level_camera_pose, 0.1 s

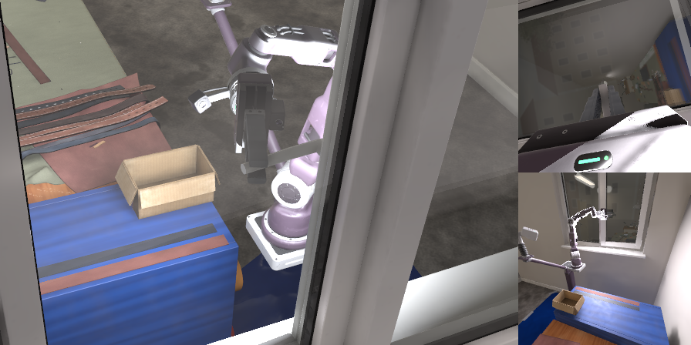R 51 683 837, 6 1 -100, 0 100 1, 17. Camera 2198, 5 64 77, 100 -8 0
R513671459506501400500600501017

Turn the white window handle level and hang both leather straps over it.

R515670457504499400498600499000
